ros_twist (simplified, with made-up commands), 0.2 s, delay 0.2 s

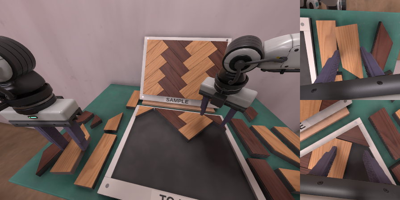R 470 -202 73, 22 -19 -96, -65 -76 0, 69. L 288 272 71, 0 0 -100, -13 99 0, 53. Base. Camera 156 12 374, 79 11 -60, 14 -99 0

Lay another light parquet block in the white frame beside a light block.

right_twist: {linear: {x: 0.095, y: -0.244, z: 0.001}, angular: {x: 0.15, y: 0.22, z: 0.61}}
right_gripper: {position: 0.069}
left_twist: {linear: {x: 0.145, y: -0.161, z: 0.020}, angular: {x: 0.02, y: 0.02, z: 1.77}}
left_gripper: {position: 0.043}
cmd_vel: {linear: {x: 0.000, y: 0.000}, angular: {z: 0.00}}
